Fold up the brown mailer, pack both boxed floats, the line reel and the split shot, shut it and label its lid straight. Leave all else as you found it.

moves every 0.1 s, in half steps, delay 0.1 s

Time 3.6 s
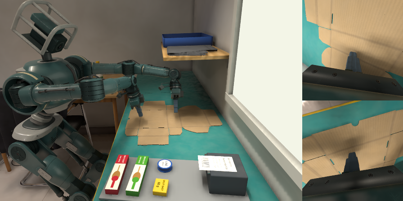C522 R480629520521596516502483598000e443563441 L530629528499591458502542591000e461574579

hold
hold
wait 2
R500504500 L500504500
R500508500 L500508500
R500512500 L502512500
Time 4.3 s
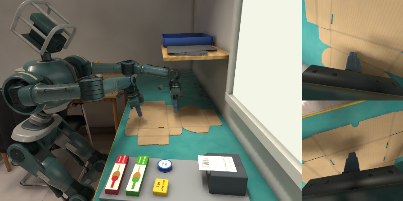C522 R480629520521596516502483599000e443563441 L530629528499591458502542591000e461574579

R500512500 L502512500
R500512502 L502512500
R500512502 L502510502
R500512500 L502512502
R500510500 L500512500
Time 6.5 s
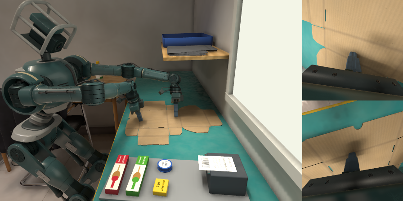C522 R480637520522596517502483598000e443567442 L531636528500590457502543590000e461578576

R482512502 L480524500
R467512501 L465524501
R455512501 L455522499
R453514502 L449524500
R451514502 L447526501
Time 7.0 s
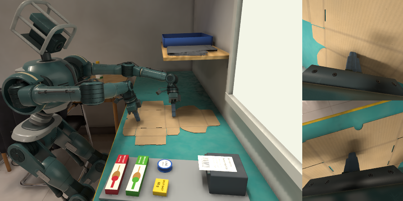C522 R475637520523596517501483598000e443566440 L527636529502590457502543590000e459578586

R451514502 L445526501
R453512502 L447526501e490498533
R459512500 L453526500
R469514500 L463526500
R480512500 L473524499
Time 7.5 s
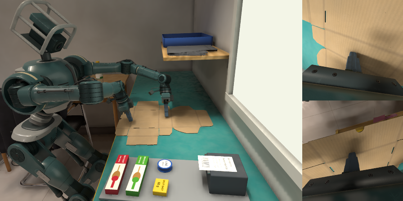C522 R466637521523596516501483598000e442565439 L517636529502590457502543590000e456576597

L482524500
hold
hold
R486480501 L490520500
R470454502500500500500
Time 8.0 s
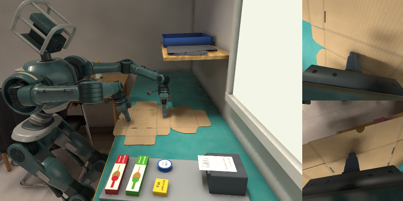C522 R463637521522596517502483598000e442565438 L515636529502590457502543590000e455576598

R448462505501502496500
R427492505501502496500
R416508507501502494500
R418514509499504494500
R438526507499502494500
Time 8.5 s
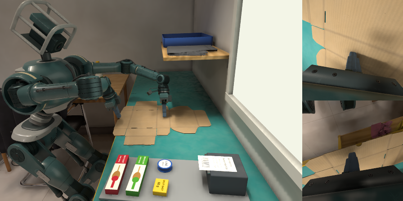C522 R447631522526595517502482598000e442560439 L514636529501590457502543590000e455576598

R464542503501502494500
R486552501501502494500
R500552500
R514530499499500496500
R522508499499502494500e501494504
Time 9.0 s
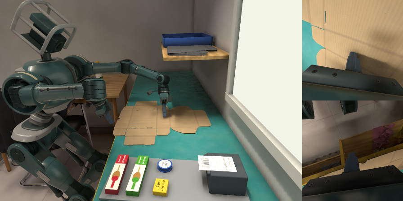C522 R438642522531594516503482598000e444566446 L514636529501590457502543590000e455576598

R533490499500502492500
R539478500500502490500
R531460500
R520444500499500496500
R526428499500502492500
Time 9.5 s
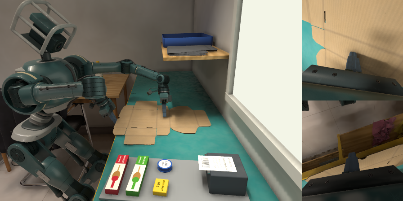C522 R444639522537592515503483598000e443562445 L514636529501590457502543590000e455576598

R532416497500502490500
R538414498498502492500
R544414497499502494500
R551420498501502494500
R556426496
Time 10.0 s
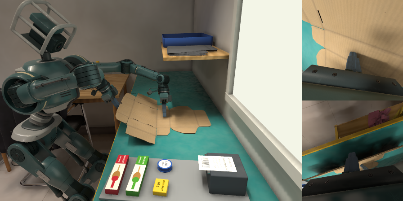C522 R452617522543589514503483598000e440550441 L514636529501590457502543590000e455576598

R563430497499500496500
R569436496499500496500
R571444497499502496500
R569452498499502496500
R557466498
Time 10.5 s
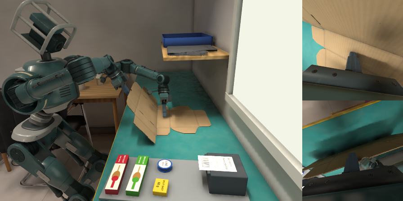C522 R469599521546588514503483598000e437543439 L514636529501590457502543590000e455576598

R545478499
R538484498
R536488499
R531492500
hold
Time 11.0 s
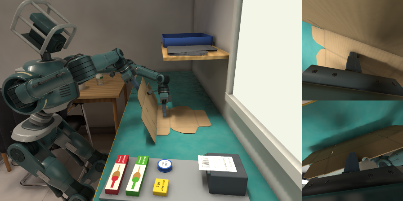C522 R481592521547587514503483598000e438543440 L514636529501590457502543590000e455576598

R482510500
R443528502 L492520500502500502500
R423540504
R421546504
R427554503500500502500
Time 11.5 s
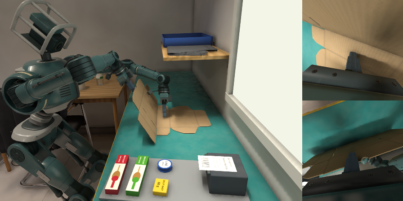C522 R473596522547587514503483598000e437543439 L514636529501590457501543590000e456576598

R433560502
R437566503
R441566502500500502500e510518516
R444566504e510518520
R446556503
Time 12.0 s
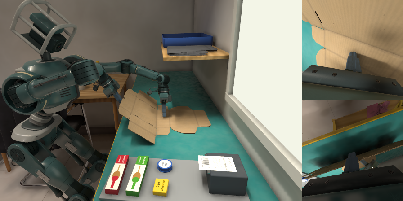C522 R454612522547587514503483598000e439547441 L514636529501590457501543590000e455576598

R456518503
R473474499
R500442498500500498500
R530434498
R561464498499500496500
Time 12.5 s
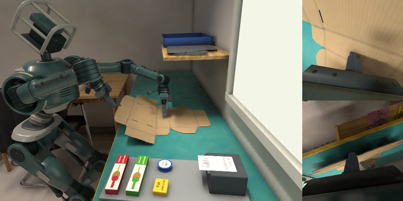C522 R445613522547587514503483598000e439546444 L514636529501590457501543590000e455576598

R573506497501500494500 L494516501
R545538499500502492500 L499498506500502502500
R506556501498502492500 L506474517496502503500
R488562502494500493500 L518442537490500500500
R488564500489500494500 L528424553483498495500
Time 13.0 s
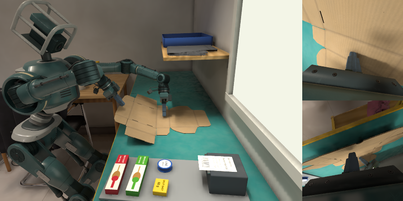C522 R456615522552584513503483598000e440548443 L514634530499590456502544590000e455576599

R496560499480502494500 L528438574478496492500
R502554500476502493500 L527460588475492489500e466500562
R504544501482500493500 L529470598473490487500
R502536500491500498500 L531476598473490487500
R498532498 L536490593473488487500
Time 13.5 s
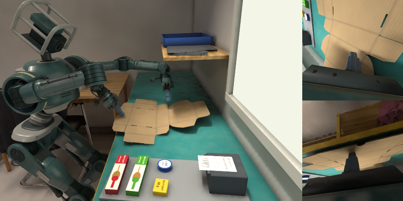C522 R455630522557582500503498600000e442554456 L522619551509578439502561579000e447575613

R498530500 L544506591470486486500
R498528500 L555530576470484486500
R498526500 L561550559473484489500
R498518500 L553550540478488492500
L539542529484492493500
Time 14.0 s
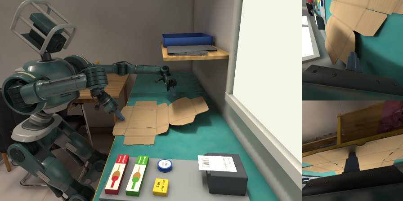C522 R455636522558581498503500600000e443557458 L534623573527558423501580560000e445585614

L521524514493496495500
L507510505
hold
hold
hold
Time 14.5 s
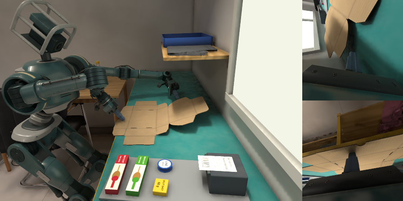C522 R455636522559581498504500600000e443557458 L539628577531551420502584554000e449588606

hold
hold
L504502501
hold
hold
hold
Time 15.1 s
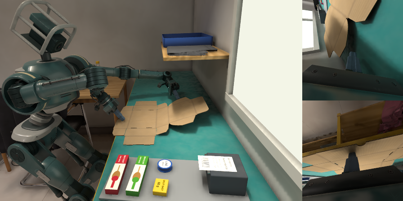C522 R455636522559581498504500600000e443557458 L540628577532551420502584554000e450588605

L499508484
L497510466
L497508447e486506519
L494502434496500501500e487504517
L483494428488500502500e484508522
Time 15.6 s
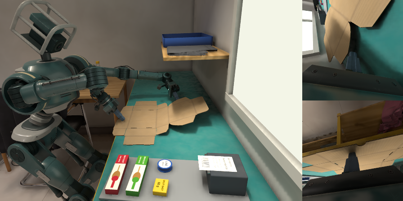C522 R455636522559581498504500600000e443557458 L539630568531551420502584554000e448590608

L471484430480504504500e480518521
L459478433473508506500e482532514
L455478442471512506500e481540508
R498518500 L455478471471516506500e486536501
L456482493471522506500e492532489
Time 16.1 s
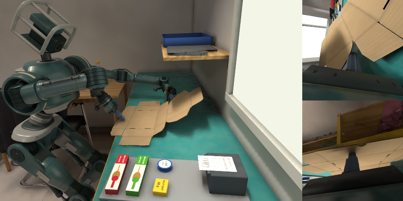C522 R455636522559581498504500600000e443557458 L530625553524534409501593536000e443596613

L447488503473526508500e496528489
L440492506479530508500e494522491
L433498510489532508500
L428502509498534509500
L429502505513528505500
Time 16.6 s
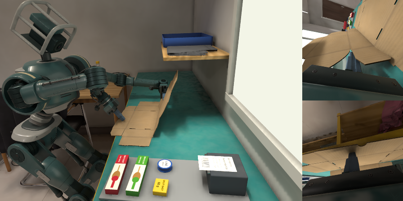C522 R455636522559581498504500600000e443557458 L516622553501518402500598518000e441602611

L436502499527518503500
L447504499533506501500
L450512496535500499500
L454520493532496497500
L458524493529498500500
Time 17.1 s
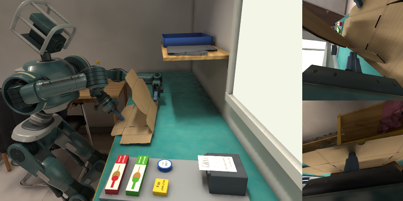C522 R454636522558581498503500600000e443557458 L500621554492541409502591541000e434597622

L465526491519502502500
L482514493510500500500
L489510496
L489510496503502504500
hold
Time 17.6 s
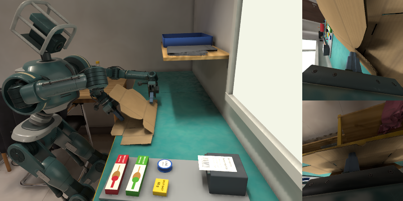C522 R454636522558582498503500600000e443557458 L495624554494552415502585552000e429594628

hold
hold
hold
hold
hold
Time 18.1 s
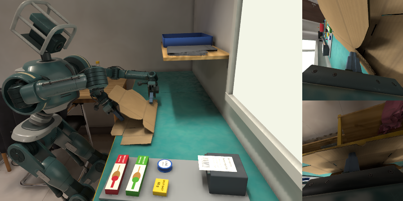C522 R454636522558582498503500600000e443557458 L495624554493553415502585553000e429594628

hold
hold
hold
hold
hold
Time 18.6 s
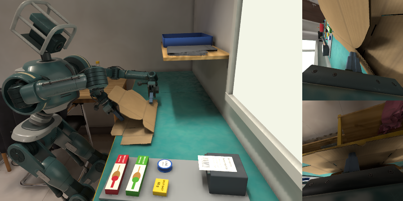C522 R454636522558582498503500600000e443557458 L494624554493553415502585553000e429594628

hold
L512504498502502502500
L533500501504500499500
L554504515503496495500
L564512534503494493500
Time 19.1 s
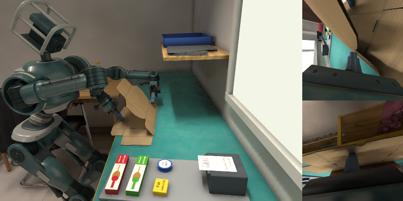C522 R454636522558582498503500600000e443557458 L497624554493554416502584554000e431594626

L564524550505490493500e521494483
L552528554506488491500
L520524549512486489500
L484518532520486488500
L457506507524488489500
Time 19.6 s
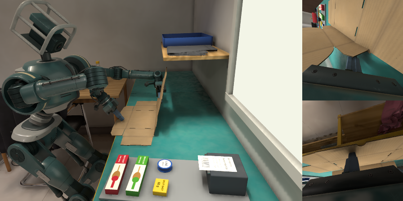C522 R454636522558582498503500600000e443557458 L510629565505559419504580559000e434593624

L441498482525492491500
L443494461527494492500
L452494449529494492500
L472496443531494491500
L492498444531496493500
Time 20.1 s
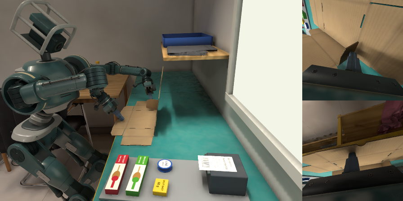C522 R454636522558582498503500600000e443557458 L495628558519578440505560580000e423586634

L515502444531498493500
L529504443529498494500
L531506453523498495500
L524508466518500498500
L493510487518502508500
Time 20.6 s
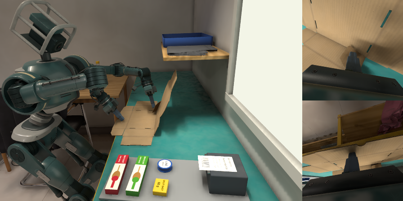C522 R454636522558582498503500600000e443557458 L500629544525589463506537593000e437587623

R506516499 L462514502520504516500
R497508496505500505500 L448518505523506520500e514490487
R486496493510502510500 L449518498523506522500e520488479
R467482487515504515500 L456518493525504521500
R454472485520502516500 L461520492524504519500
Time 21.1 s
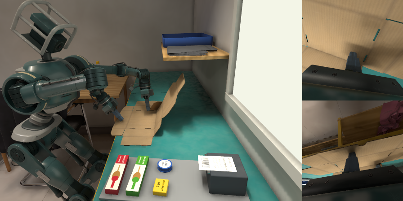C522 R452636521554584502504495600000e443557455 L490632544509598481505518598000e443586617

R450482486523500520500 L474526491517504515500
R452500487523498520500 L485530495510502508500
R455522489521496520500 L491532498505500505500
R463538491516496519500 L496528499
R480546494509498514500 L496530499
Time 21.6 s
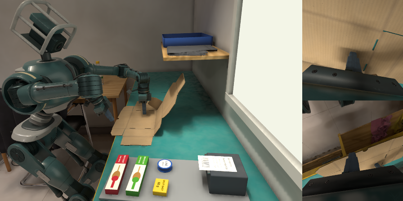C522 R439635517538591520506476597000e442560440 L485637542500600493506507600000e447586611

R496544499504498507500
R502528500
hold
hold
hold
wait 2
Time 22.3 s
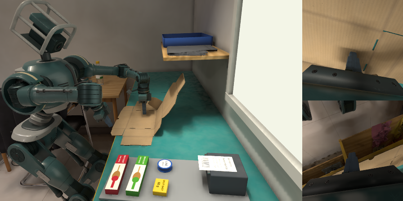C522 R437642517533592523506474596000e442567436 L485637542501600493506507600000e447587611

R506500501
hold
R504502501
hold
hold
R512500498500500498500
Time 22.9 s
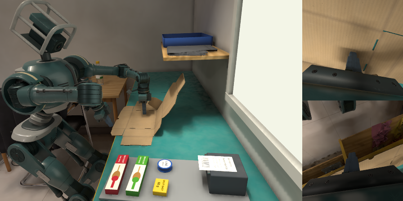C522 R438642517533592523506474596000e442567436 L485637542500600493506507600000e447587611

R523496495499502494500
R528480496498502492500
R528464496500502492500
R532454495
R542448497e489456486
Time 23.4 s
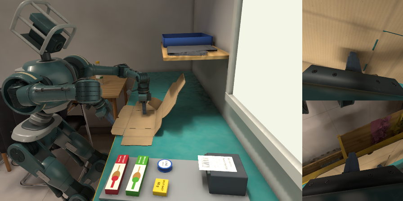C522 R442638516537590522505474596000e441563435 L485637542501600493506507600000e447587611

R551448500
R555456499
R560468496500502498500
R566480494
R569494496
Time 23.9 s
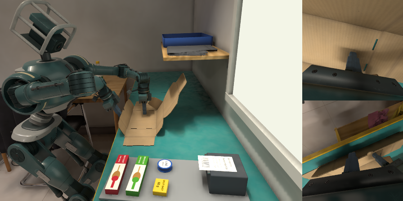C522 R455626515539590522506474596000e439555431 L485637542501600493506507600000e447587611

R567506496
R556516496
R544522497
R530520498
R518516498
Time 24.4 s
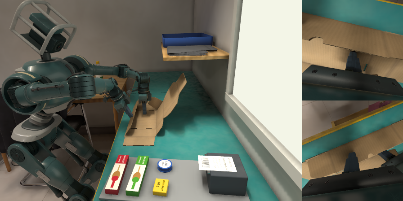C522 R468628514539589522506474596000e439557430 L485637542501600493506507600000e447587611

R512512498
hold
R506508499
hold
hold
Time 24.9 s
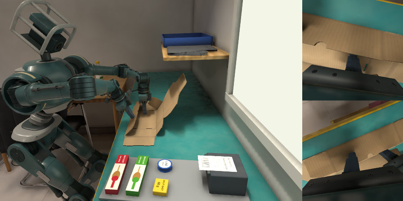C522 R470629514539589522506474596000e439558430 L485637542501600493506507600000e447587611

hold
R511508496498496500500
R517510494498494500500
R517508494
R511504494500500500500
